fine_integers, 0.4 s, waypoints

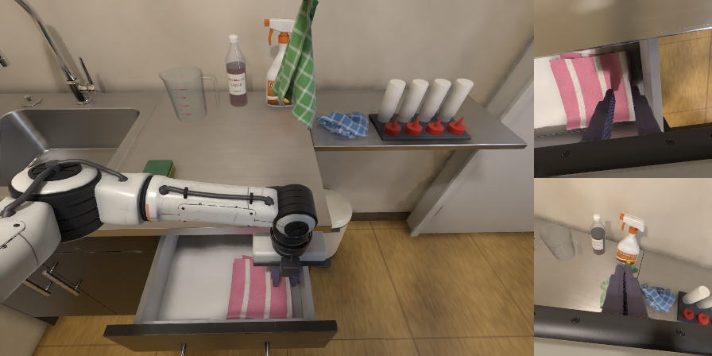R 681 -74 1289, 75 15 -64, 20 -98 1, 2. L 370 -38 814, 0 1 -100, 1 -100 -1, 28. Base. Head 0 46. Camera 151 0 1367, 70 0 -72, 0 -100 0
68075,-7375,128912,-27651,-2797,-12916,226,37027,-3845,81371,-31349,-125,11,2775,0,0,0,8,8007

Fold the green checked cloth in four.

68068,-7375,128918,-27649,-2804,-12916,362,37033,-3872,86886,-31350,-134,34,2775,23,-2,0,8,7992
